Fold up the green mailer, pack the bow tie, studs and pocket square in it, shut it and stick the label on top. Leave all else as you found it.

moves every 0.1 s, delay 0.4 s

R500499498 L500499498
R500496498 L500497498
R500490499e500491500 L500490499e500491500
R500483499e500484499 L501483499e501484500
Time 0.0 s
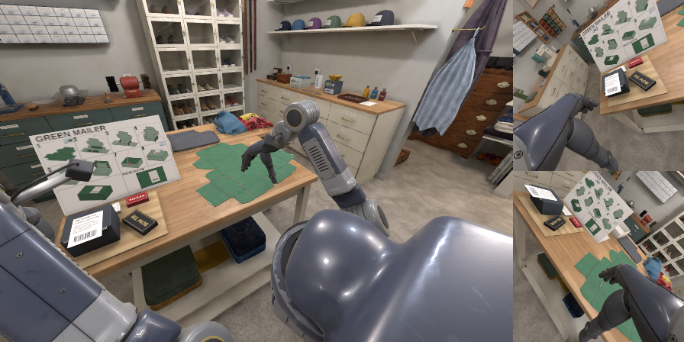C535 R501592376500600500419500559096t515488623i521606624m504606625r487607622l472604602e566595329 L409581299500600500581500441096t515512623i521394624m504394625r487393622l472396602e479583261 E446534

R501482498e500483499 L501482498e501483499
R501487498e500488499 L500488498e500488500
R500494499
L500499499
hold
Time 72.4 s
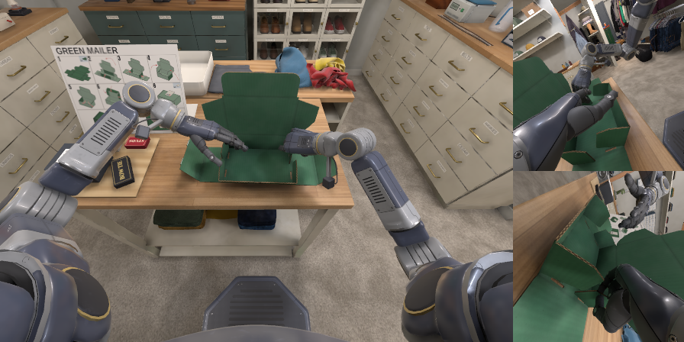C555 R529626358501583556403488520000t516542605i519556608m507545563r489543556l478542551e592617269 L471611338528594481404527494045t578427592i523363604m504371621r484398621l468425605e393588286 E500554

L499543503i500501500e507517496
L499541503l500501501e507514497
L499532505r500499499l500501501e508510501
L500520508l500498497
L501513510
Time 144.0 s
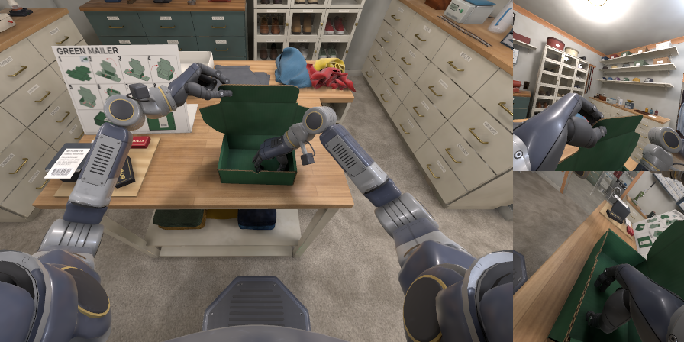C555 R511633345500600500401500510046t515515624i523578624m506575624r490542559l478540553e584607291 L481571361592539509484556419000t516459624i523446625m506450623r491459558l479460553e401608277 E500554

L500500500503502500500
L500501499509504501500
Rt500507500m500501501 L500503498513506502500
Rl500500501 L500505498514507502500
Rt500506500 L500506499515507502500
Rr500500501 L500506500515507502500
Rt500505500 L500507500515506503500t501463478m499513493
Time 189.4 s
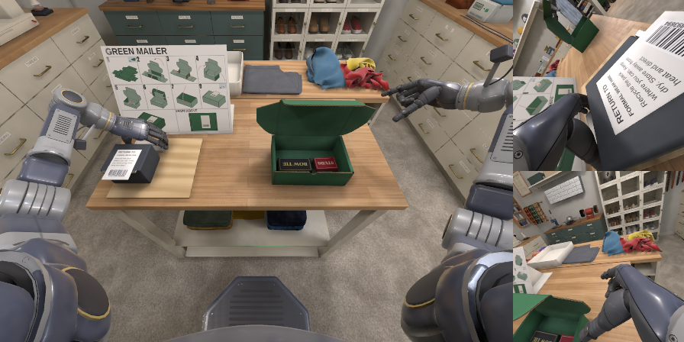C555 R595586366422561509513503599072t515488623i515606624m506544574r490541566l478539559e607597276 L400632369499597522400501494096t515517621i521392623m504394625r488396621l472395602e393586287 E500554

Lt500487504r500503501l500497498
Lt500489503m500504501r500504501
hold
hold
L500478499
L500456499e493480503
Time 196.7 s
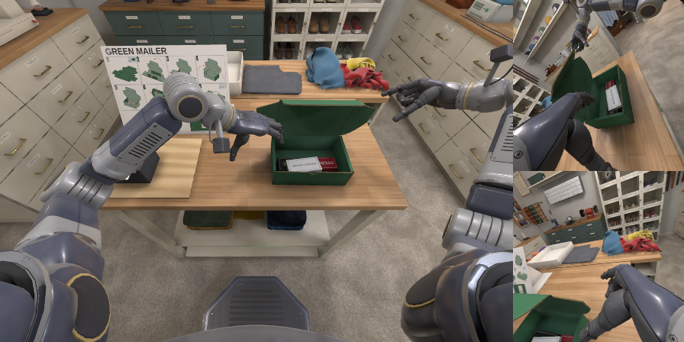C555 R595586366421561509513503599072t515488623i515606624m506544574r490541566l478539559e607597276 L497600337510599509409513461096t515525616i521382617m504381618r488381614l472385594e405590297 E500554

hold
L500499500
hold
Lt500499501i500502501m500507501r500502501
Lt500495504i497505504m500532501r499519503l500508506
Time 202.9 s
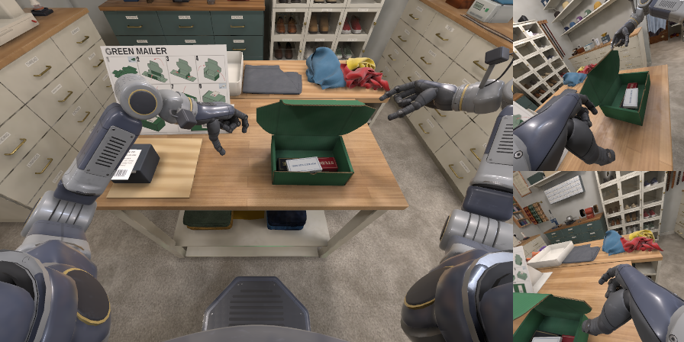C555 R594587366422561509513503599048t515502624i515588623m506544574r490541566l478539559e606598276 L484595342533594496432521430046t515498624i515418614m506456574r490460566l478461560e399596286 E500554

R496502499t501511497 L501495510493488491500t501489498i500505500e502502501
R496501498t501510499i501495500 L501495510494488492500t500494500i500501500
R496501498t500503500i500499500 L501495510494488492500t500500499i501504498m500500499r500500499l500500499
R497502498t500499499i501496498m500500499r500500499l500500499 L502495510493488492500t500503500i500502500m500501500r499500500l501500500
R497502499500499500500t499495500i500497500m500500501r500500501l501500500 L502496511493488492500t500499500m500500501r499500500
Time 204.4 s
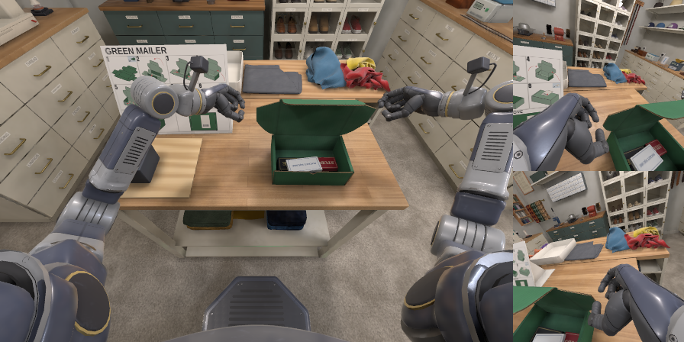C555 R589591366421561507511503599009t518529606i518562607m506544573r490541565l479539559e604602275 L491588361575566500498503400006t518469604i519440605m506457572r490460565l479461558e407603289 E500554

R483511500 L515511500e509505501
R486509500 L511509499e507504500
R492504499 L506505499e503502500
R497501499
hold
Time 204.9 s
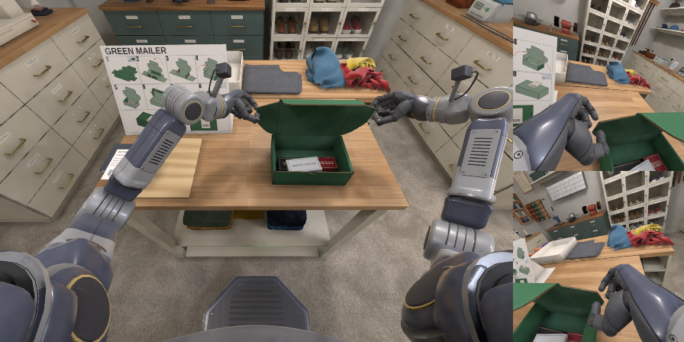C555 R583596366421561507511503599011t518528606i517565608m506544574r490541566l479539560e601605274 L502596367579562503507497400011t518471606i517435607m506457574r490460566l479461560e413604292 E500554

Rt500504500i501496500 Lt500496500i500504500
Rt500505500i501495500 Lt500495500
Li501504500
Rt500503500i500495500 Li501505500
Ri500495500
Rt500502500i500495500 Lt500499500i500505500
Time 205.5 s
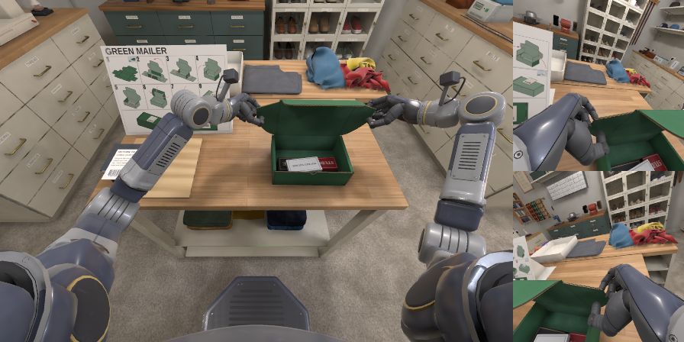C555 R581598366421561507511503599011t518528606i518565608m506544574r490541566l479539560e600608273 L504598368579562504507497400010t518471606i518435607m506457574r490460566l479461560e415605293 E500554

Rt500502500i501495500 Lt500498500i500505500
Rt500503500i501495500 Lt500498500i500505500
Rt500503500i500499500 Lt500497500i501505500
Rt500503500 Lt500497500i501504500
Rt500503500 Lt500497500i500500499
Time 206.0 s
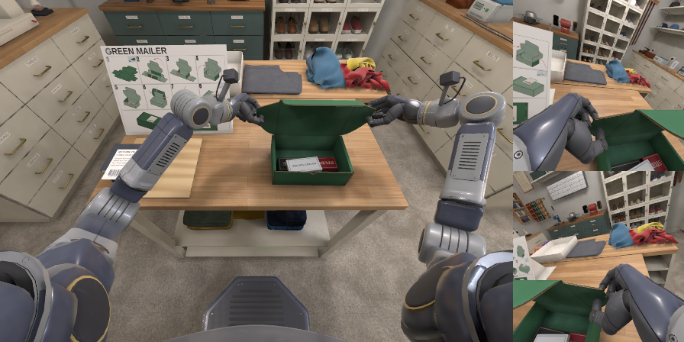C555 R581598366421561507511503599001t518534607i518557608m506543574r490541566l479539560e600608273 L504598368579562504507497400002t518466606i519442608m506457574r490460566l479461560e415605293 E500554

Rt500504500i500501500 Lt499500500i500499500
Rt500502498i500496498r500500499l500500499 Lt501497497i501506496m500500499r500500499l500500499
Rt501507495i502491495m500500497r500500497l500500497 Lt501491494i502511494m500500497r500500497l501500497
R499499499500501500500t501509493i502489493 L500499498500499500500t502488493i503513492
R498499497500508500500i502490494m500500497r500500497 L500499497500492500500t501493496i501508496m500500497r500500497
R498499495500515499500t501506497i500494497m500500497r500500497l501501497 L501500495500486500500t501495497i501506497m500500497r500500497l501500497
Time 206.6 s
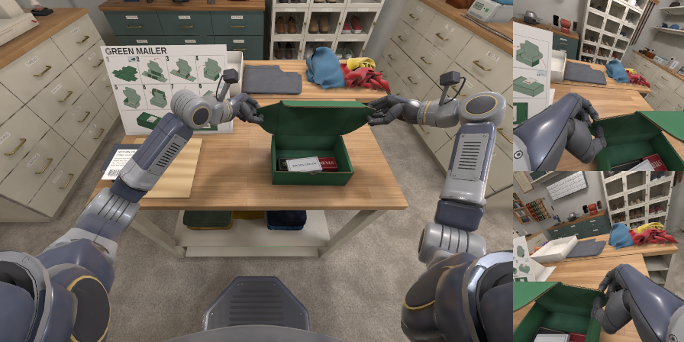C555 R581598366421561507511503599000t517538607i519555608m506544574r490541566l479539560e600608273 L504598368579562504507497400000t517463607i519446608m506457574r490460566l479461560e415605293 E500554

R497499494500517499500t501506497i499493497m500500497 L501500493500483500500t501493497i501507496m500500497
R496500494500517500500t502508496i501492495m500500497r500500497 L502501494500482500500t501492496i502509495m500500497r500500497
R496501495500517500500t503510495i502490494m500500497r500500497l500500498 L503501495500482499500t502490495i502510494m500500497r500500497l500500498
R495501495500518500500t503511494i501488492m500500497l500500498e490513488 L504501494500482500500t502489494i503512492m500500497l500500498e516503505
R493501491500518500500t503512494i499487491m500500497r500501497l500500498 L505502490500483500500t503487493i503513491m500500497r500499497l500499498e517501506
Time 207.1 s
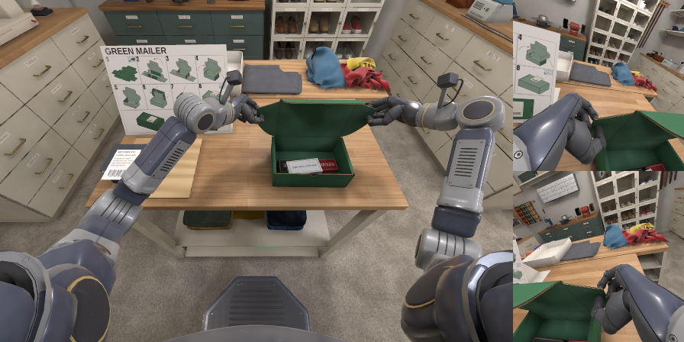C555 R580598366423562516523503597000t517539605i520553607m506544570r490540563l479540557e598611270 L505598367578562513518497402000t517462605i519448608m506457570r490460562l479461557e417607292 E500554

R492503486499517500500t504513493i502485489m500500497l500501498 L508503486500483500500i503514490l500499498
R488504484499516500500 L511503483499483500500t503487493m500499498
R485504483500516500500m500501498r499501498 L515504481499483500500r499499499l500499499
R482505483500513500500l500501499 L517504482500486500500
R480506485499510500500 L518505483500489500500
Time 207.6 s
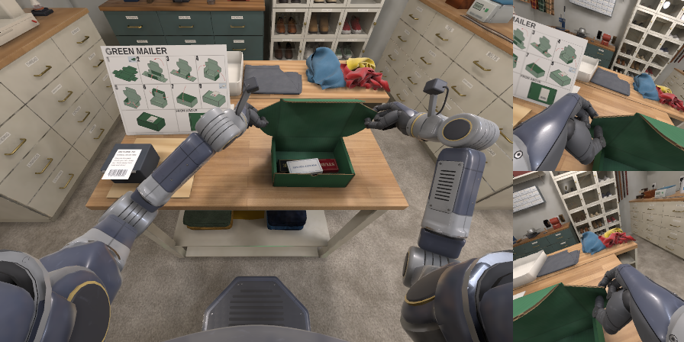C555 R580598364433562541554502584000t516540605i520554608m506544566r491541559l479540553e592619263 L505598365569561538550498413000t517462605i519447608m506457565r490460559l479461553e425610293 E500554

R479507488499509500500 L518506486499491500500m500499499r500498499l500499499
R477507489499508501500 L520506488499492500500e525494508
R479509490499506501500 L518508488500494500500e520496505
R483512490499503500500t503516490i503484491r500501500 L513511488500496500500t501484490i503514492
R488516489 L508515487
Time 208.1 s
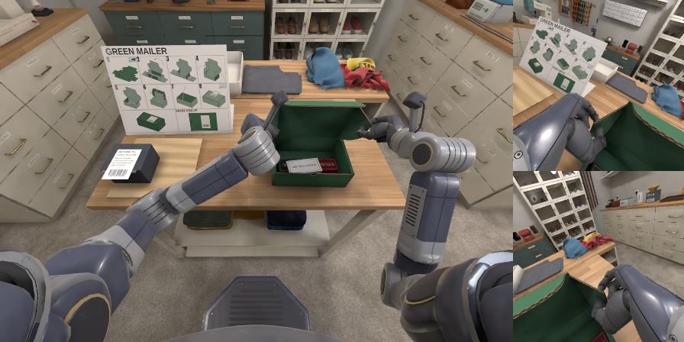C555 R574599356447561559575502566000t517539606i520554608m506545563r490542556l478542551e581627256 L511599357555561557573498431000t518463606i519447607m506456563r490459557l478459552e439611296 E500554

R492519489t502518488i503485493 L504518487
R496520489i503487495 L502520488t499482488i503513495
R497521491 L500521490499503501500
R499522493499497500500 L499522492e490509489
R500521495499496499500 L498521494499503501500t498482487i502511497e489508490
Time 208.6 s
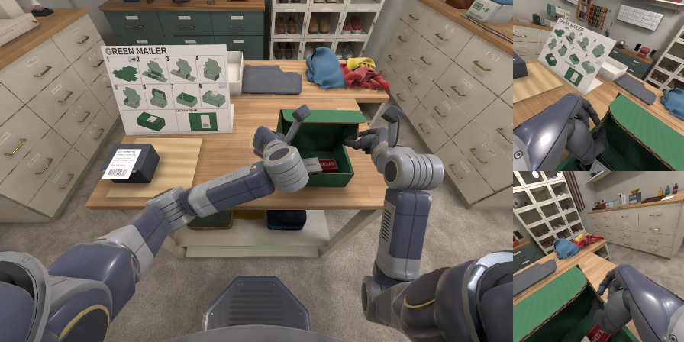C555 R568604350454561565583503556000t520536609i519554605m506545563r490542556l478542551e570632250 L516604351548561563581497441000t520466609i519447605m506455562r490457556l478459551e447611297 E500554

R499514497 L499513496
Rt499519487i502489497 L501505498
L502502499
hold
Rt498517487i501491498 Lt498486490i501507499
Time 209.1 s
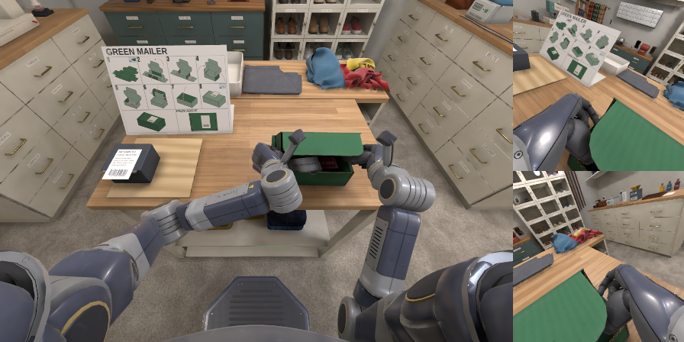C555 R569614345453561564581502558000t521535609i519553604m506545563r490543556l478542551e555635240 L516614346550561562579497439000t521466609i520449604m506455562r490457556l478459551e443617291 E500554

Rt498515489i501494500 Lt499495497i500503500
R497502500t498513491i500495502 Lt500501500i500499500
Rt496512492i498496502 Lt500502500i500498500
Rt497510492i499498502 L501501499500501500500t500503499i500497500
Rt497509493 Lt500505500i500496500
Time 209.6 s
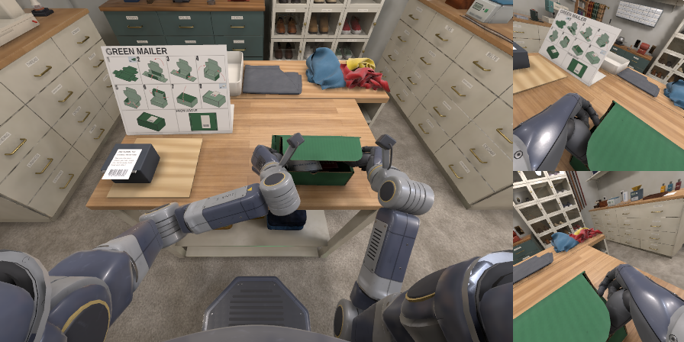C555 R569615345453561564581502558000t521535609i520553605m506545563r490543556l478542551e554635239 L515615346550561562579497439000t520466609i520449604m506455562r490457556l478459551e443617290 E500554

Lt498507500i498489502m500501505r500500503l500501504
Rt497508494 L499500500t497503499i497486504m500502507r500501504l500501503
Rm500500501 Lt497500498i497487504m500501508r500502507l501502506
Rt497507495r500500501l500499501 Li499495502m500501507r500501504l500500503
Rm500500502 L499499498i500501501m500500505r500499504l500500503
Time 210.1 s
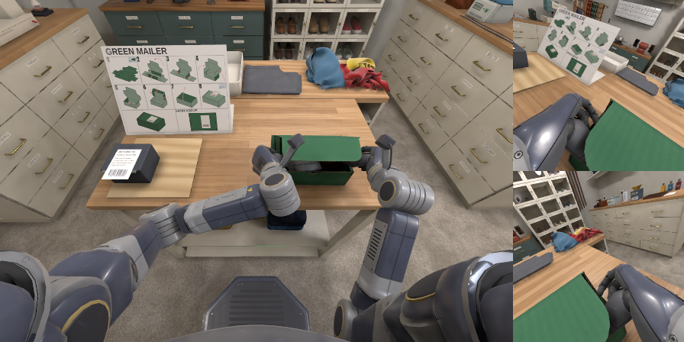C555 R569615345453561563581502558000t520535609i519554606m506545563r490543556l478542551e554635239 L516615346550561561578497438005t521470608i520446604m506455562r490457556l478459551e443617290 E500554

Ri500498501 L499499493i500503500r500500502l500500502
Rr500500501l501500501 L499499487r500500502
Rm500500501 L497499478m500500501
L494497471500501501500r500501501l501500501
L490490478500504504500r500501501e493500499
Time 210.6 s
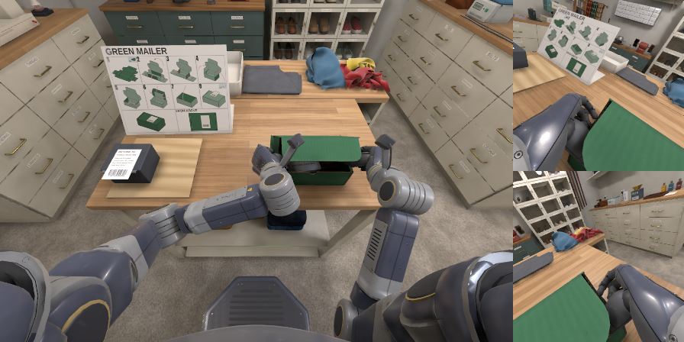C555 R569615345453561563581502559000t520535609i519554606m506545564r490543557l478541552e554635239 L516616346550561561578497438013t518472607i517432608m506457573r490459563l478460556e442617290 E500554

Rr500499501 L487481489501508508500e489493508
Rt497506495m500500501 L487479496501511511500r500500501l500501501e488490511
L490480498500513513500t499504500i499496500r500500501e488488513
L493480498500513513500t499512501i499488500e490486514
L494480497501513513500t497516509i498480512e491485514
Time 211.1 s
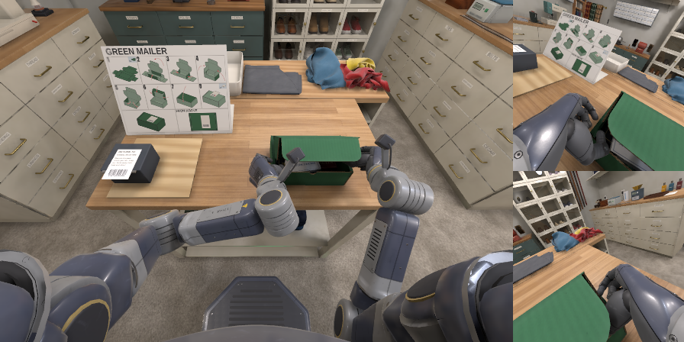C555 R568615345453561563581502559000t520535609i519554607m506545565r490543558l479541552e554635239 L513613335551563559577499436012t518472607i517434608m506457574r490459565l479460559e441619287 E500554

L496479497501513513500t498519515i498475517e494483516
L499478498500513513500t499526515i499475514e497480518
L504477499500514513500t501525508i500483505e502478519
L509477499501514513500t502516502i501490499e506476520
L514478501501513512500t500507499e510474519
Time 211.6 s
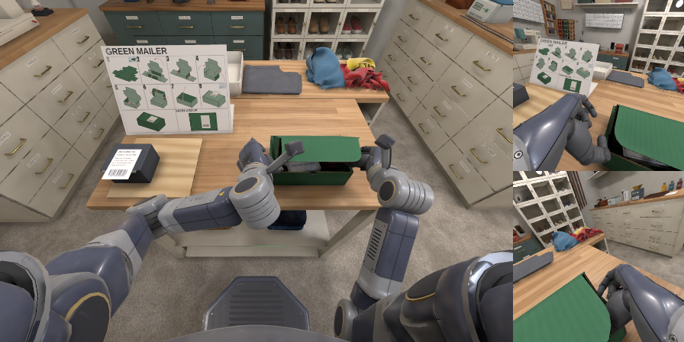C555 R568615345453562563581502559000t519535608i519554607m506544566r490542559l479541553e554635239 L508603333547574548557516420027t516482609i516423611m506457574r490460566l479461560e436612294 E500554

L517479502501513512500t499502499
L519480502501513513500
L521481502501513513500
L522482503501513512500
L522484503500513512500
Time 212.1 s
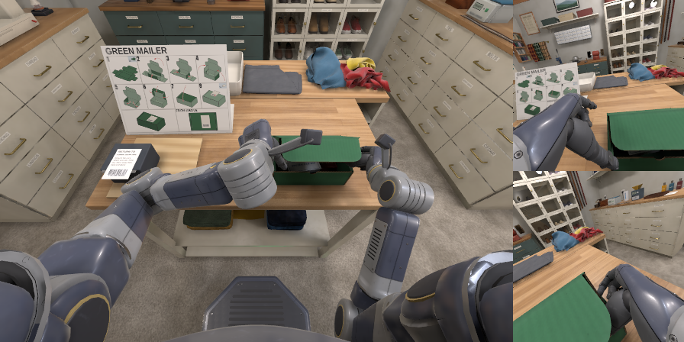C555 R568615345453562563581502559000t519535608i519554607m506544566r490542559l479541553e554635239 L512591333538584538529528408069t517511623i515397624m506457574r490460566l479461560e438599305 E500554

L524486503500513513500
L525489503501514513500e515476507
L526493504501514512500e514479505
L526497506501513512500e515482503
L526501506501513512500e514484502
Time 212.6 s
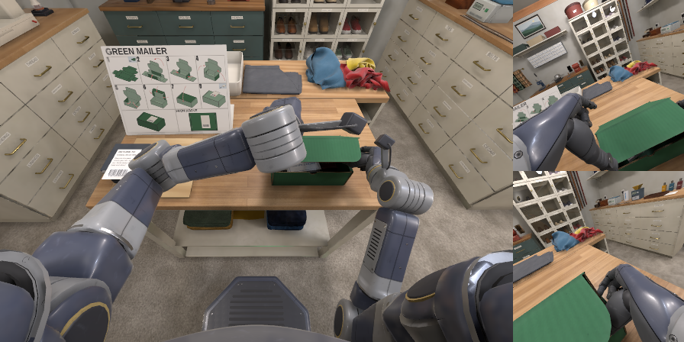C555 R568615345453562563581502559000t519535608i519554607m506544566r490542559l479541553e554635239 L523581334525592530497532405071t515512623i515396624m506457574r490460566l479461560e447585312 E500554

L526505507501513512500e516489500
L528509510501511510500e519494498
L529511512501507506500e519496497
L518507508501504503500e511498498
Le501499500
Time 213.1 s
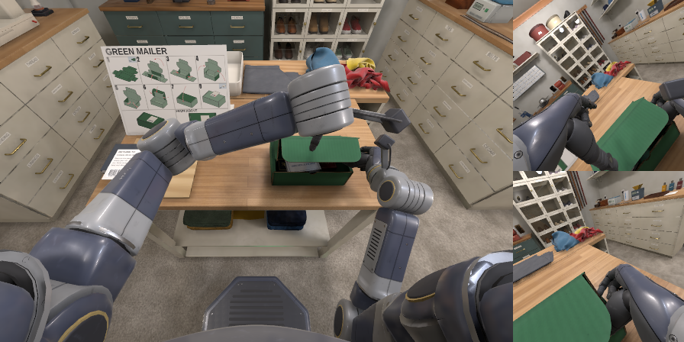C555 R568615345453562563581502559000t519535608i519554607m506544566r490542559l479541553e554635239 L537579337508596527465528411071t515512623i515396624m506457574r490460566l479461560e456573315 E500554

hold
hold
hold
hold
hold
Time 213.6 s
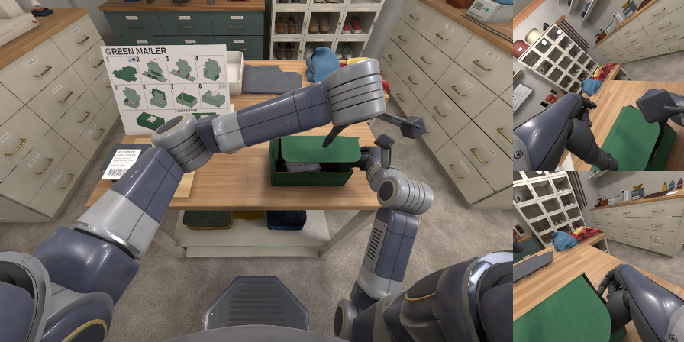C555 R568615345453562563581502559000t519535608i519554607m506544566r490542559l479541553e554635239 L548583342500596527451524416071t515512623i515396624m506457574r490460566l479461560e463571314 E500554

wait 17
L499501500
L498510502500499500500
L497519504
L497520504500499500500
Rt498505497 L497516503
Rt499502499i500499500 L498508502500499499500
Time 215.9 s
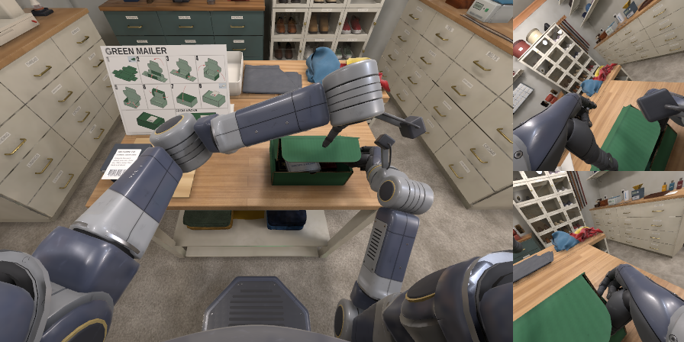C555 R568615345453562563581502559000t519535608i519554607m506544566r490542559l479541553e554635239 L548582342501596528451524416071t515512623i515396624m506457574r490460566l479461560e463571314 E500554

Rt500499500i500501500
Rt500498500i500502500 L499500499
Rt500496499i500504500
Rt500495501i499505500 L499500499
Rt499493500i499509500m500500502r500499503l500498502
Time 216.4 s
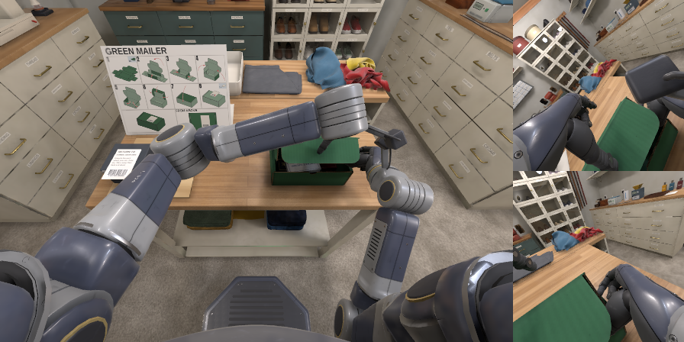C555 R568615345453562563581502559000t519535608i519554607m506544566r490542559l479541553e554635239 L547591344500596527453524415071t516512623i515396624m506457574r490460566l479461560e461576314 E500554

Rt499497499i499508501m500499505r500498503l500499504
Rt498499498m500500506r500498504
Rm500500505r500499503l500500503
R499499498m500500504 Lt500499499
R499499493r500500502l500500502 Lt500497500
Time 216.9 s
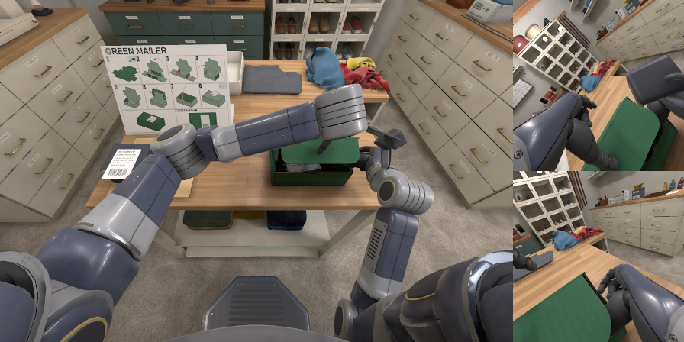C555 R568616345452562563581502559008t519529609i518560607m506545566r490541559l479541553e554635239 L547591344500596527453524415071t515512623i515396624m506457574r490460566l479461560e461576314 E500554

R500499487r500500502 Lt500496501
R501499477 Lt500495502
R505499472500499500500r500501501
R516495482499496499500r500501501l501499501
R528492495498491498500t499496500i499504500 Lt501498500
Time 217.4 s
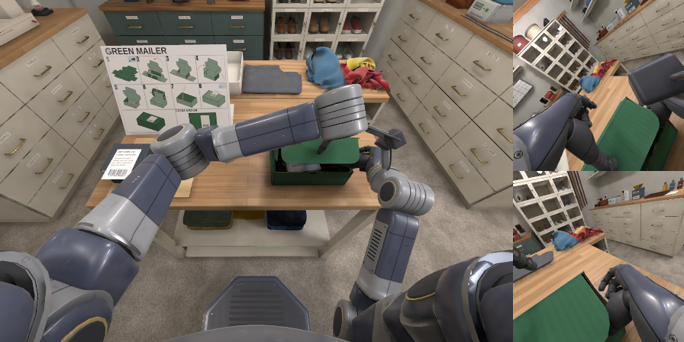C555 R568615344452562563581502559012t518528607i518566608m506544573r490539564l478540557e553635238 L547591344500596527453524415071t515512622i515396624m506457574r490460566l479461560e461576314 E500554

R532491503498487497500t498488501i498512500 Lt500499500
R530489506498485496500t497484508i497520511e558494518
R525486510498485495500t498481515i498523517e561488517
R520485514498485495500t499475515i499523515
R512483520498485496500t501476508i501517506
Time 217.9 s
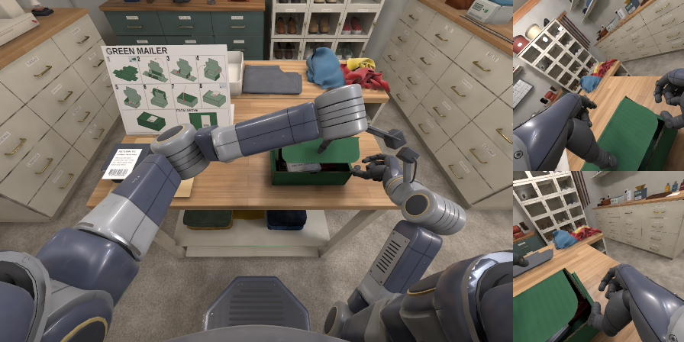C555 R576614335449563558577502564013t517527607i518566608m506544574r490540566l479539559e552635239 L547591344501596527453524415068t515509623i515396624m506457574r490460566l479461560e461576314 E500554

R507482524498485496500t502484502i501510500
R504483526498485495500t500493500i500506499 Lt501499500
R501484525498485495500t499497500
R497489521501485495500
R493495518504484495500
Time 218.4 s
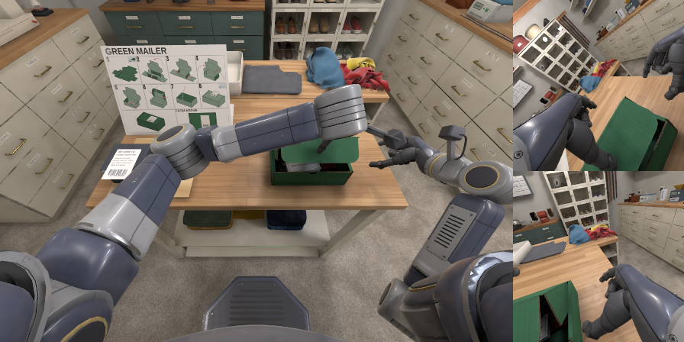C555 R588607341440570539555500584061t515496624i515600625m506544574r490540566l479539559e582628249 L547591344500596527453524415068t515509623i515396624m506457574r490460566l479461560e461576314 E500554

R492498516505484494500 Lt501499500
R492499515505484494500
R492499515505484494500
R492499515505484494500 Lt501499501
R492498515505484494500 Lt501498501
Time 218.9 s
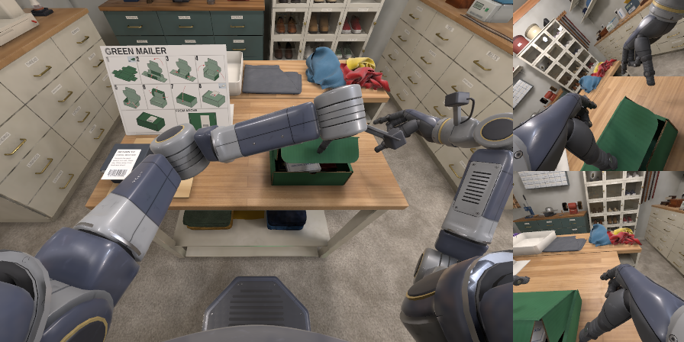C555 R588601352438575521530497595070t515488623i515604624m506544574r490540566l479539559e597615262 L547591344500596527453524415068t515509623i515396624m506457574r490460566l479461560e461576313 E500554

R492498516505484494500
R491498516505483494500e505481519 Lt501499500
R491499515505483494500
R492499514505484494500 Lt500499500
R491498514505484495500 Lt500499500
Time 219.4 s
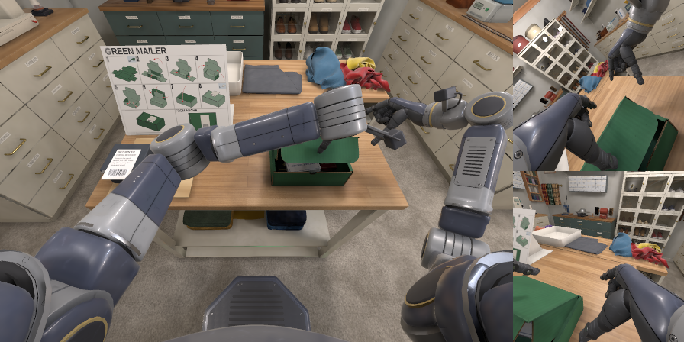C555 R585601361442581509497487599071t515488623i515603624m506544574r490540566l479539559e601608271 L547591344500596527453524415068t516509623i515396624m506457574r490460566l479461560e461576313 E500554

R490498514505484495500
R489499514505484494500
R488500513505484494500
R486500511505483494500
R484501508505483494500
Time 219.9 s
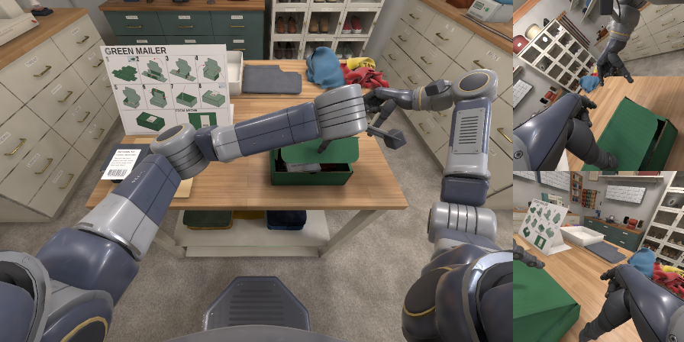C555 R581600370450587499464480591071t515488623i515603624m506544574r490540566l479539559e601597283 L547591344500596527453524415068t516509623i515396624m506457574r490460566l479461560e461576313 E500554

R483501506505484494500
R483502504505484494500
R482502502505484494500
R482502501505484494500
R482503500505484494500
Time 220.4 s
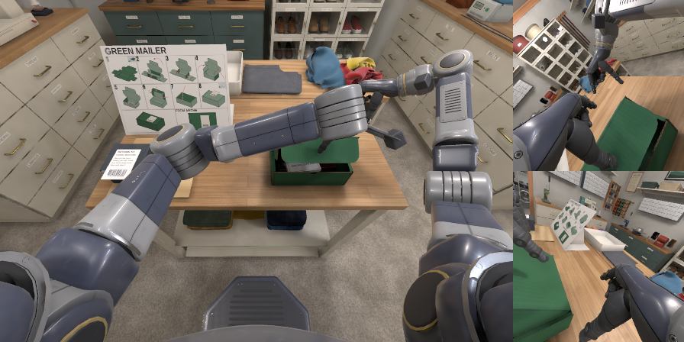C555 R574601378462592492432478570071t515488623i515603624m506544574r490540566l479539559e597586295 L547591344500596527453524415067t516508623i515396624m506457574r490460566l479461560e461576313 E500554

R482503499505484494500
R482503498505483494500
R482504498505483494500
R482505498505484494500
R482506497504484494500
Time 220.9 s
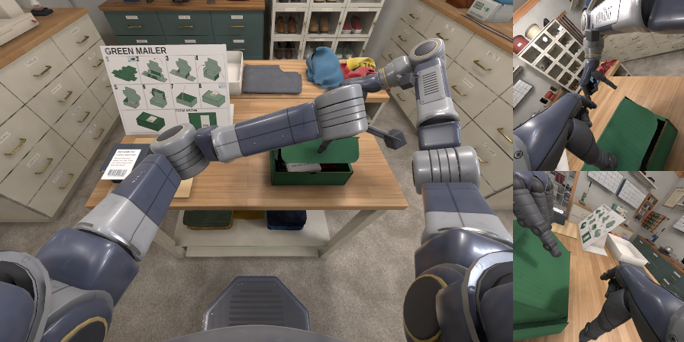C555 R565603379476597492412482543071t515488623i515603624m506544574r490540566l479539559e590578303 L547591344500596527453524415067t516508623i515396624m506457574r490460566l479461560e461576313 E500554

R482510496504485494500
R481524493503491497500e495513499
R481538490e501528492 Lt499500500
R487540489500500500500
R493534489
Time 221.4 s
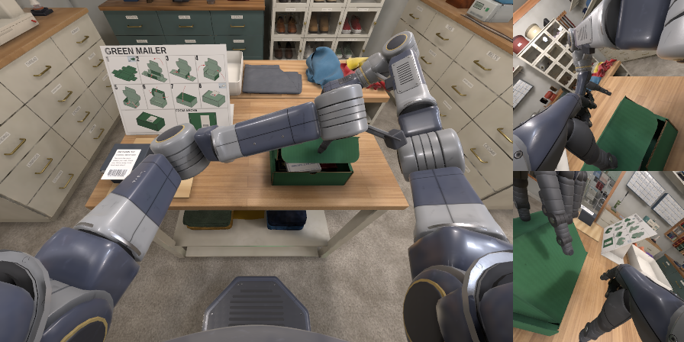C555 R556606379489599495401490511071t515488623i515603624m506544574r490540566l479539559e582574308 L547591344500596527453524415067t516508623i515396624m506457574r490460566l479461560e461576313 E500554

R497519493
R499505497
Lt500499500
hold
hold
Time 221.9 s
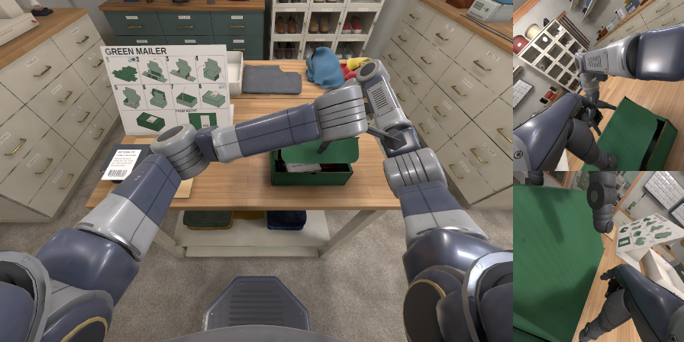C555 R549623375493600497400493503071t515488623i515603624m506544574r490540566l479539559e581586305 L547592344500596527453524415068t515509623i515396624m506457574r490460566l479461560e461576313 E500554

Lt500499500
hold
Lt501500500
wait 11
Lt500499500
R499500498
R499500493500498500500 L500500500
R499499489500496500500 L501501500
R499499491 L501508501
L500517502
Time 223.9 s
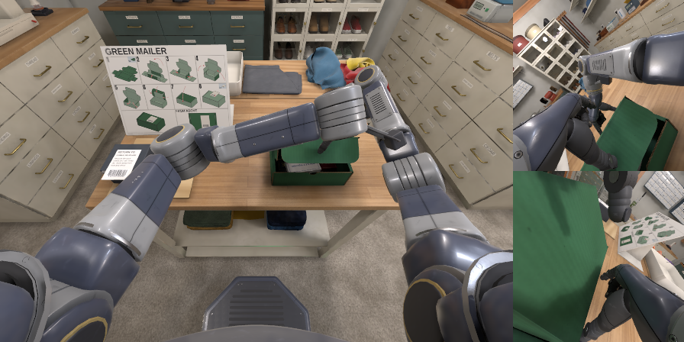C555 R549626375493600497400493503071t515488623i515603624m506544574r490540566l479539559e581588304 L547592344500596527453524415067t516508623i515396624m506457574r490460566l479461560e461576313 E500554

L498519505t501500500
Ri501503499 L498518507
L499516508
Rt501500500i501504499 L499514508
L498508505501500500500
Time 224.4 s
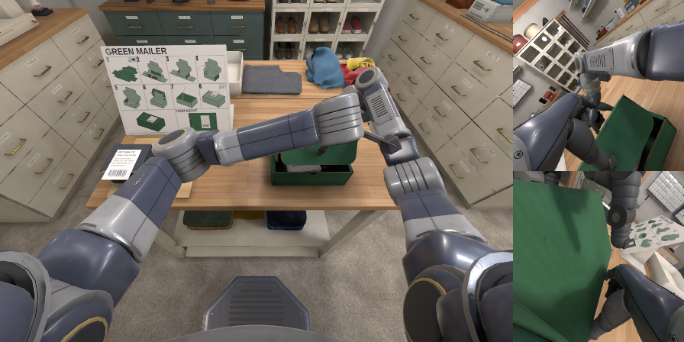C555 R549626372493600496400493500071t515488623i514603624m506544574r490540566l479539559e583590303 L548596345500596527453524415067t515508623i515396624m506457574r490460566l479461560e461578313 E500554

L498503502
R499499498t501499500i502502499 Lt498498500
hold
Lt497498500
Ri501502500
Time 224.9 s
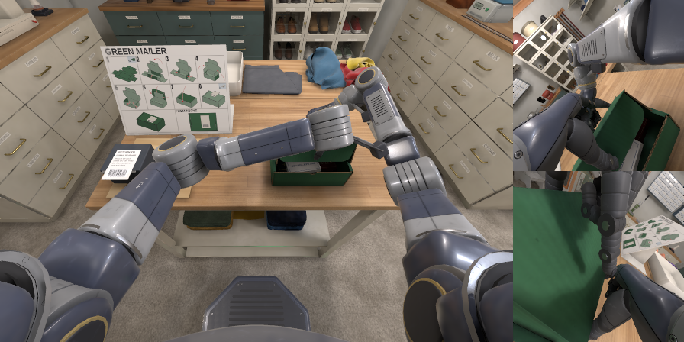C555 R549626372493600496400493500072t515488623i515606623m506544574r490540566l479539559e582589303 L548603348500596527453524415069t517510622i515396624m506457574r490460566l479461560e459582312 E500554

hold
Lt497498500
Ri501499500 Lt496498500
Rt501501500
Ri501498500
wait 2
Rt503501501i501500501
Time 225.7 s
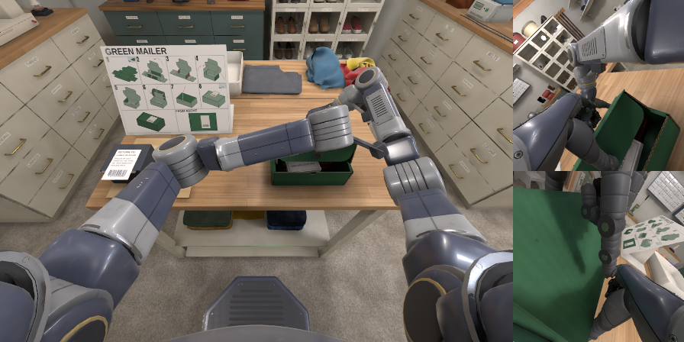C555 R549626372493600496400493500074t515487623i515608623m506544574r490540566l479539559e582589303 L548603348500596527453524415069t517510622i515396624m506457574r490460566l479461560e459582312 E500554

Ri501498501
Rt501501501i501495502
Ri502493502
Lt496497500
Rt501500500i502495501
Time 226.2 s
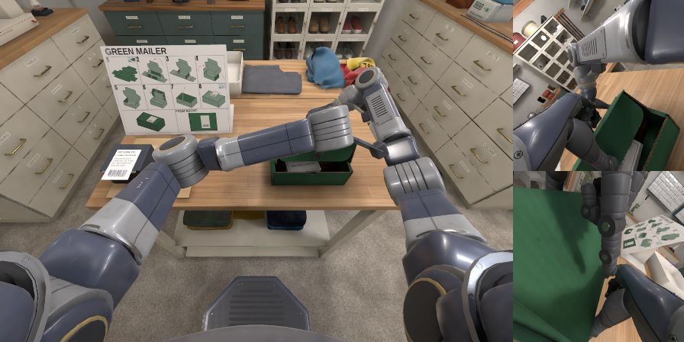C555 R549626372493600496400493500072t515488623i515606623m506544574r490540566l479539559e582589303 L548603348500596527453524415069t516510622i515396624m506457574r490460566l479461560e459582312 E500554

Ri501496501
Ri501496502 L498501501
Rt500499499i501496501 L498506501e497500501
Ri501495501 L498512502
Rt500498499 L498514501
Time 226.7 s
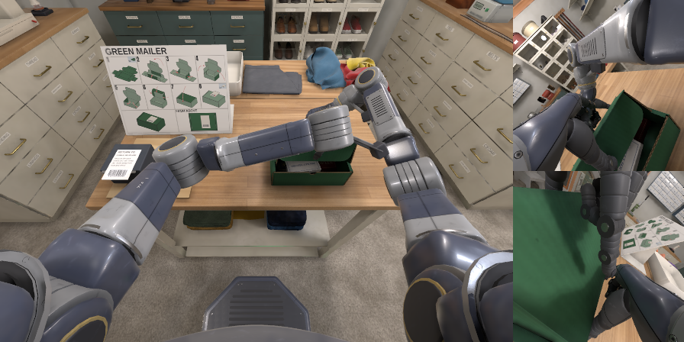C555 R548626372493600496400492500069t516488623i516600625m506544574r490540566l479539559e583589303 L548603348500596527453524415069t515509622i515396624m506457574r490460566l479461560e459582312 E500554

Ri501499500 L498514499
Rt499500500 L499513496t499499501
L499514493
L499508488t500498501
L499500483
